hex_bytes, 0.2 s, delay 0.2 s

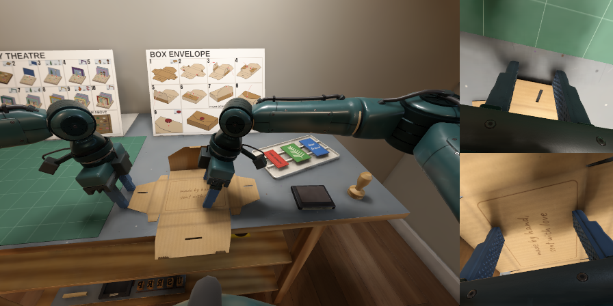R -55 357 309, -33 94 -3, 9 0 -100, 80. L -254 359 292, 11 99 2, -9 -1 100, 40. Base. Head -6 38. Camera 372, 0 62 79, 100 0 0

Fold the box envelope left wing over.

80080080080080080046978C80678780284F812A21800800800800800
